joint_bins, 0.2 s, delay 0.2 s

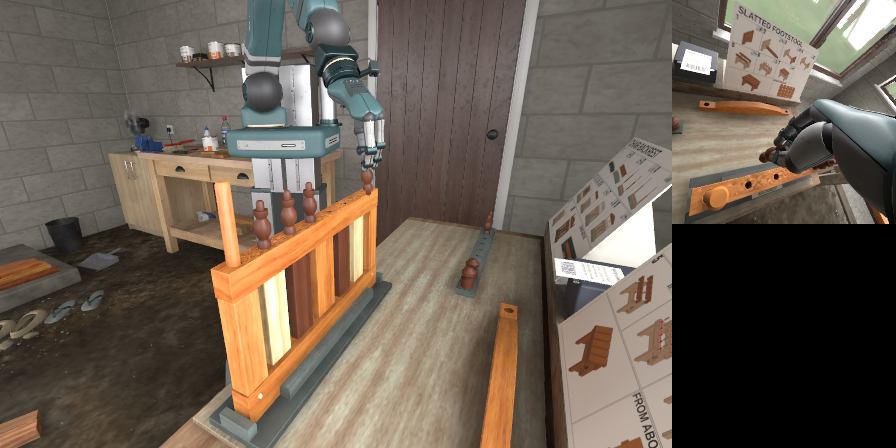R joints -40 23 112 12 10, 467 368 1104, -11 4 -99, 85 53 -7, 9, tips 16 34 124, 21 57 125, 3 59 126. Torso joints 756. Base. Camera 1042 437 1199, -92 -21 -34, -21 98 -2

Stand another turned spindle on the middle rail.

134 133 127 121 120 0 128 128 128 128 128 128 128 128 128 128 128 128 128
